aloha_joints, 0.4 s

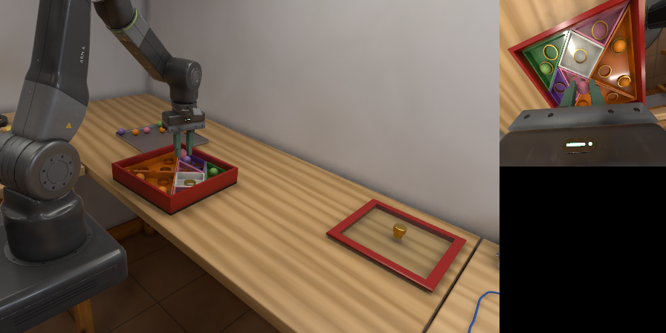R joints -19 29 103 1 48 -61, 458 68 104, 0 1 -100, -98 19 0, 24. Torso joints 485. Base. Camera -121 -704 538, 67 59 -44, 69 -72 9
[-0.323, 0.501, 1.801, 0.016, 0.832, -1.071, 0.22, 0.485, 0.000, 0.000, 0.000]

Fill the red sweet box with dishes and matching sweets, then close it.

[-0.159, 0.425, 1.962, 0.005, 0.757, -1.493, 0.21, 0.485, 0.000, 0.000, 0.000]
